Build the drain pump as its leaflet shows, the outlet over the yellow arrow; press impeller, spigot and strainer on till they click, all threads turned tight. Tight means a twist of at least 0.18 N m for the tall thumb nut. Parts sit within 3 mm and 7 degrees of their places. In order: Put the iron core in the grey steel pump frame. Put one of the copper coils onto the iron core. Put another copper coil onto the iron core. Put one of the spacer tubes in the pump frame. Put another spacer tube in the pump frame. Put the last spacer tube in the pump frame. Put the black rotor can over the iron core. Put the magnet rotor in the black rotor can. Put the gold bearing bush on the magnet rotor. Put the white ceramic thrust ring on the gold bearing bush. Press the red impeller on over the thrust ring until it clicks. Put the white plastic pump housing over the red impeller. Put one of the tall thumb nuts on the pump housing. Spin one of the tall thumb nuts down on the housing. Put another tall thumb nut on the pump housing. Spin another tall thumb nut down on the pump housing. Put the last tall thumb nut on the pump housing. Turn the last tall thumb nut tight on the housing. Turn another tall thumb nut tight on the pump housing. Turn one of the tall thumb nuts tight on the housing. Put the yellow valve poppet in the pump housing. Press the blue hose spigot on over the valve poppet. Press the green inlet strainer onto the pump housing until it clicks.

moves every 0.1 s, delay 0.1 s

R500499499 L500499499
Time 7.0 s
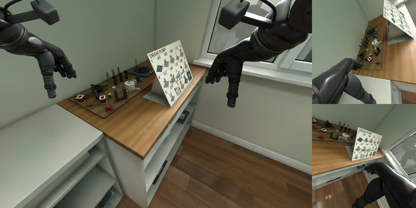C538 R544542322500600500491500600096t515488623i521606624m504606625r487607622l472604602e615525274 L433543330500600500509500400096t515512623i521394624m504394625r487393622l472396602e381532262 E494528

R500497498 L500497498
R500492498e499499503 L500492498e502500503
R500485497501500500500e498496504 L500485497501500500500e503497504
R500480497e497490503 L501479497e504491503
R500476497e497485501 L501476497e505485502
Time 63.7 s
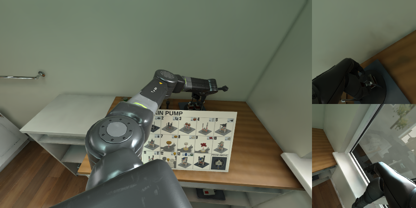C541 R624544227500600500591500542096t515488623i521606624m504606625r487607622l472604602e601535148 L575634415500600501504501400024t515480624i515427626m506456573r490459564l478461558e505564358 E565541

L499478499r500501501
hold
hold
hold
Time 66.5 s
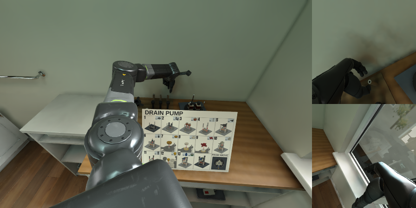C541 R624543227500600500591500542096t515488623i521606624m504606625r487607622l472604602e601536148 L524628438500600500504500400033t515479624i523432626m506431625r490460566l478461559e468559361 E565541

L499515499t500494499i500502499m500502499l501500500
Lt500499500i500498500m500498500r500500501l500500501
L500499498500500500500t500499500
hold
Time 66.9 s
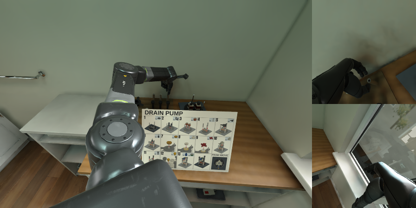C541 R624544227500600500591500542096t515488623i521606624m504606625r487607622l472604602e601536148 L523632438500600500503500400028t515475624i523432625m506432625r490460566l479461560e468560361 E565541

hold
L499508499
L499517500e508502501
L500521499
L500517499
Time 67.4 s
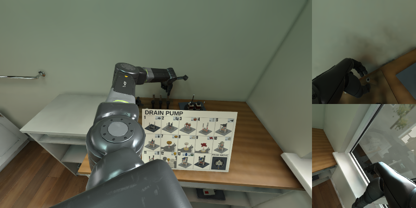C541 R624544227500600500591500542096t515488623i521606624m504606625r487607622l472604602e601536148 L523637438500600500503500400028t515475624i523432625m506431625r490460566l479461560e471561361 E565541

L500510498
L499503499
hold
hold
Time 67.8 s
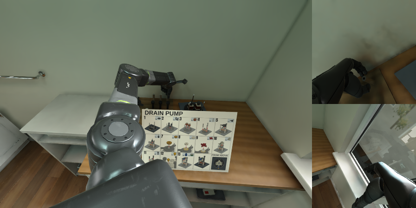C541 R624544227500600500591500542096t515488623i521606624m504606625r487607622l472604602e601536148 L523641438500600500503500400028t515475624i523432625m506431625r490460566l479461560e472562361 E565541

hold
Lt500496500i500504500m500504500
hold
Lt500496500i500504500m500504500
Lt500496500i500504500m500504500
